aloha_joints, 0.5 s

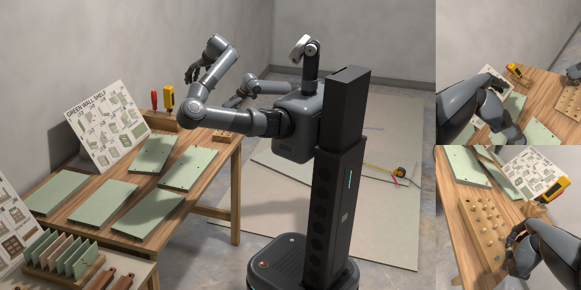R joints 39 58 -40 118 69 -63 3, 551 -110 37, 0 -1 -100, 58 81 -1, 0, tips 16 35 107, 25 53 109, 6 45 64, -13 42 57. L joints 82 78 -39 131 86 -98 70, 486 148 334, 0 0 -100, -100 0 0, 96, tips 17 13 122, 29 -106 123, 6 -107 125, -18 -107 121. Torso joints 499. Base. Camera -867 1513 1092, 60 -64 -48, -74 -68 -1
[1.424, 1.366, -0.672, 2.278, 1.510, -1.708, 1.224, 1.00, 0.017, 0.013, 0.122, 0.029, -0.106, 0.123, 0.006, -0.107, 0.125, -0.018, -0.107, 0.121, 0.682, 1.021, -0.706, 2.066, 1.199, -1.103, 0.058, 0.00, 0.016, 0.035, 0.107, 0.025, 0.053, 0.109, 0.006, 0.045, 0.064, -0.013, 0.042, 0.057, 0.499, 0.000, 0.000, 0.000]

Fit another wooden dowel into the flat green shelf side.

[1.426, 1.366, -0.671, 2.276, 1.512, -1.710, 1.223, 1.00, 0.017, 0.013, 0.122, 0.029, -0.106, 0.123, 0.006, -0.107, 0.125, -0.018, -0.107, 0.121, 0.737, 1.049, -0.679, 2.090, 1.260, -1.146, 0.085, 0.00, 0.019, 0.050, 0.101, 0.024, 0.040, 0.101, 0.006, 0.045, 0.064, -0.013, 0.043, 0.057, 0.498, 0.000, 0.000, 0.000]
